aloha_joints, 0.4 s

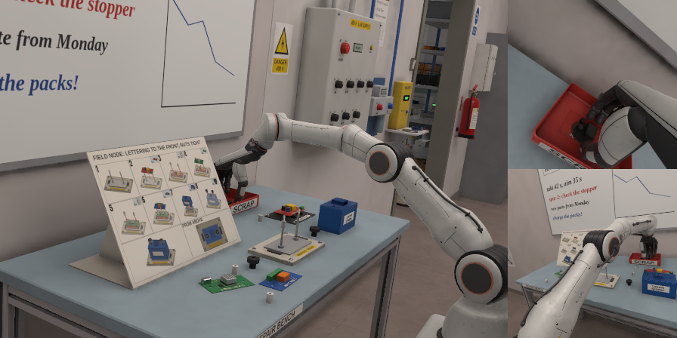R joints 14 50 43 -5 62 -34, 877 -150 26, -1 2 -100, 100 -1 -1, 49, tips 19 33 176, 31 102 178, 5 104 177, -18 103 173, -39 106 155. Torso joints 358. Base. Camera -67 1358 513, 48 -85 -21, -85 -51 10
[0.251, 0.867, 0.745, -0.087, 1.076, -0.601, 0.36, 0.019, 0.033, 0.176, 0.031, 0.102, 0.178, 0.005, 0.104, 0.177, -0.018, 0.103, 0.173, -0.039, 0.106, 0.155, 0.358, 0.000, 0.000, 0.000]

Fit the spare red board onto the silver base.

[0.258, 0.813, 0.736, -0.087, 1.106, -0.613, 0.36, 0.018, 0.031, 0.176, 0.030, 0.102, 0.178, 0.006, 0.103, 0.177, -0.018, 0.103, 0.173, -0.039, 0.106, 0.155, 0.358, 0.000, 0.000, 0.000]
